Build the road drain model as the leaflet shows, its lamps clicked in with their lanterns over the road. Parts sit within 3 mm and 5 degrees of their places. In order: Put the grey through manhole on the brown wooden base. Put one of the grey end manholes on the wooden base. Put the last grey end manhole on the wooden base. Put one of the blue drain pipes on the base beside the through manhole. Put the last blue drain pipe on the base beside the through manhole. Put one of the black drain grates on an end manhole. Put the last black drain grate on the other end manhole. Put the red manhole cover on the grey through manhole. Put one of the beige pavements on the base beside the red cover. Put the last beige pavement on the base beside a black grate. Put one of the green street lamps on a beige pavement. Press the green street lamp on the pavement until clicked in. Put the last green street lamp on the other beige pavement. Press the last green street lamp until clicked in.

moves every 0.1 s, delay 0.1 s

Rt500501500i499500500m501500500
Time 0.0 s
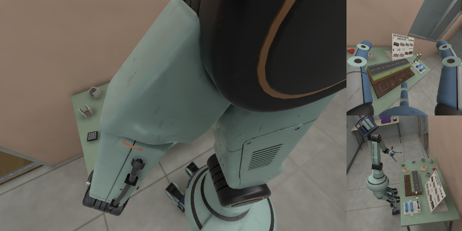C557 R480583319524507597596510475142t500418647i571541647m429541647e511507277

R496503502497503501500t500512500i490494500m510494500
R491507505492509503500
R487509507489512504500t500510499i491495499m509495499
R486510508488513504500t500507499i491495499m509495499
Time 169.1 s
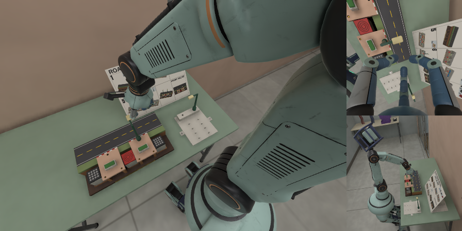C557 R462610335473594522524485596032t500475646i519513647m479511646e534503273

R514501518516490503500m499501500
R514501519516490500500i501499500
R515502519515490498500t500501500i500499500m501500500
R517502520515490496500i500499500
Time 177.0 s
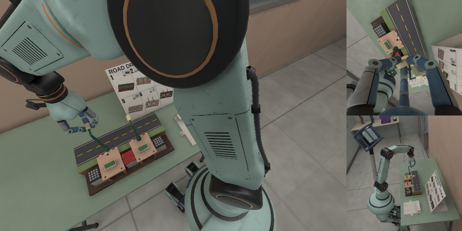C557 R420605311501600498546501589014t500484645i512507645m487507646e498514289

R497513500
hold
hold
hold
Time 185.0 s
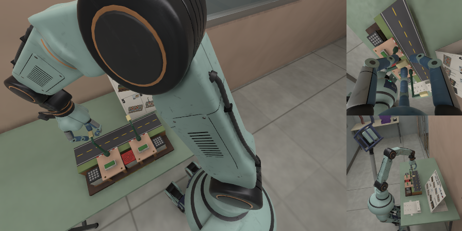C557 R417620311501600498548501588028t500478647i519511646m481511647e491518291

R500491500t500505500i496498500m504498500
R501489499
R501490498t500505500i496498500m504498500
R503492495t500505500i496497500m504498500
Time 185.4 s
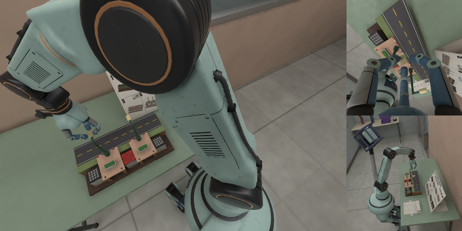C557 R417616310501600498548501588022t500482647i517510647m483510647e493517290

R506494490t500505500i496497500m504498500
R509496486t500505500i496497500m504498500
R510499484t500505500i495498500m504497500
R508502485t500505500i495498500m504497500
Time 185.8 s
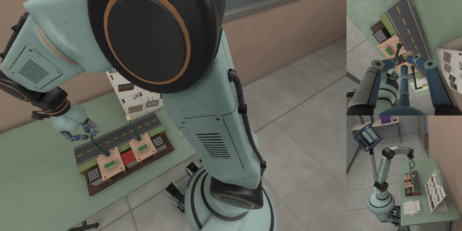C557 R420614306501600498548501588010t500488647i512506647m488507647e497514288

R507503489t500505500i495497500m504497500
R504504493t500505500i495497500m505498500
R502504496i495497500m505498500
R500505499t500502499i498498499
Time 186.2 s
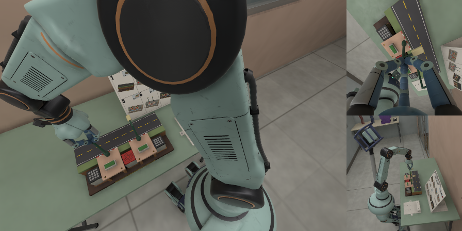C557 R422615301501600498548501588001t500493647i507505648m492505647e498514287

R500506500t500506497i493496496m506496496
R501507500i493496496m506496496
R501510500i494496497
R500512500
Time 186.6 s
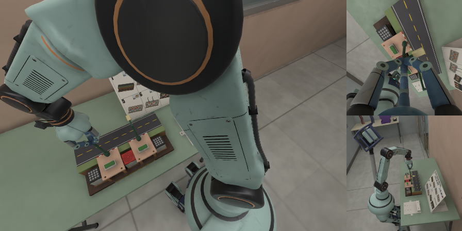C557 R422616301501600498548501588000t500493647i505503646m492504647e498514287

R500513499i496497498
R501514499t500511495i490494495m512494493
R501514499t500516491i485490491m519490488
R501512498t500517490i484489490m520490486
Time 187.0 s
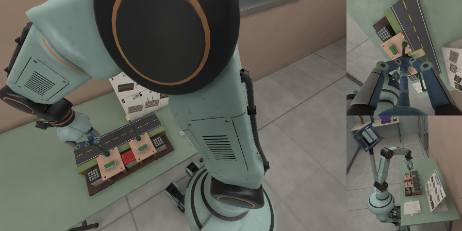C557 R422617301500600498548502588000t500494647i504503644m493503647e497514287

R501510498m520490487
R501507498t500516491
R501504498
R501501499i483489490
R501499499
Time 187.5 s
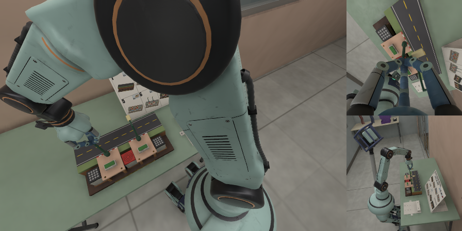C557 R422617301501600498548501588000t500494647i504504645m493504647e498514287

R501496499
R500494499t500516491i483489488
R500496500
hold
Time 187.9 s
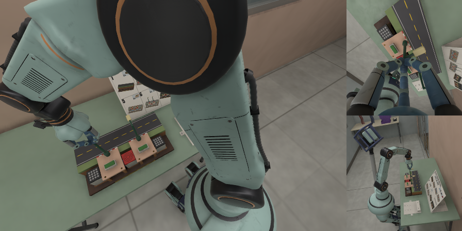C557 R423615301501600498548501588000t500494647i504504646m493503647e499513287

hold
hold
R503489498501499504500t500514493i486490491m516492490
R507478495502498509500t500506497i494496497m507496496
R515476489502498513500t500504497i497497498m504498497
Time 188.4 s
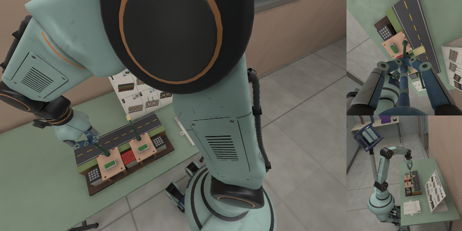C557 R423613301499600498547502588000t500494647i504504646m493503647e501512286

R521479484502498516500t500504497i497498498
R524483482502497517500t500496499i504502500m498501499
R525485481502497518500t500482500i516509501m486508500
R526486481502497518500t500479499i524514500m479513500
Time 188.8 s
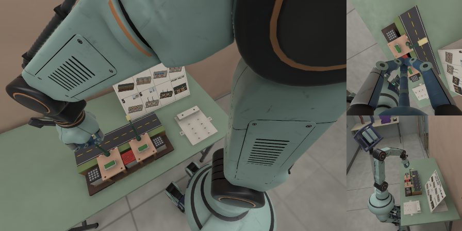C557 R432603294472596502542511590003t500491647i507505646m491504647e530504280

R526487481502497517500t500477500i521512500m481512500
R525488481501497517500t500487500m488507500
R524488481501497517500i505502500m495503500
R522488483501497515500
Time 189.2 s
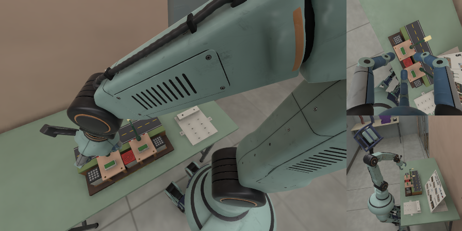C557 R441597286450587503535517592050t500467647i528518647m472516647e550504276

R517490486500497512500
R509494492500498507500t500501500i500499500
hold
hold
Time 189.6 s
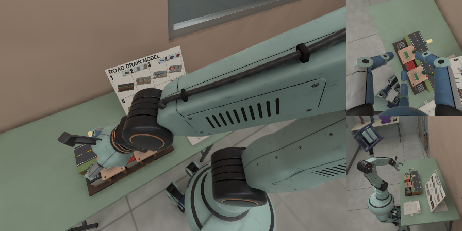C557 R448593281435576501528522593053t500465647i530518647m470517647e567508275

hold
hold
hold
R500500500
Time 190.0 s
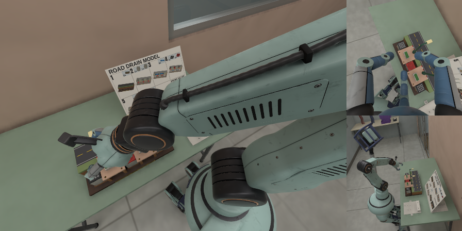C557 R448593281435576501528522593052t500466647i530517647m470517647e568508275

hold
hold
hold
hold
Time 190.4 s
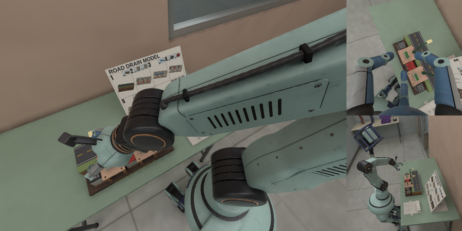C557 R448593281435576501528522593052t500466647i530517647m470517647e568508275

hold
hold
hold
hold
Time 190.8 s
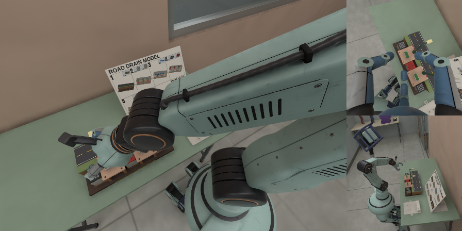C557 R448593281435576501528522593052t500466647i530517647m470517647e568508275

done
